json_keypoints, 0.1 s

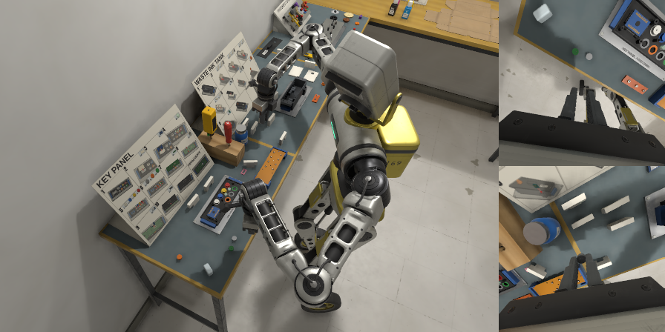R 300 -300 971, 0 0 -100, -63 -78 0, 15. L 360 200 971, 0 0 -100, -16 -99 0, 18. Base. Camera 395 729 1960, -2 -62 -78, -100 1 2
{"right": {"points": [300.5, -299.4, 1091.5, 311.5, -286.3, 971.4, 289.2, -313.7, 971.5]}, "left": {"points": [359.8, 200.1, 1091.3, 356.7, 181.3, 971.3, 363.0, 219.2, 971.4]}, "base": [0.0, 0.0, 0.000]}

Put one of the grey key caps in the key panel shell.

{"right": {"points": [300.5, -298.5, 1092.2, 309.9, -287.7, 972.2, 291.3, -310.5, 972.3]}, "left": {"points": [359.0, 201.1, 1092.1, 356.1, 182.2, 972.1, 362.4, 220.1, 972.1]}, "base": [-35.3, -1.5, 0.094]}
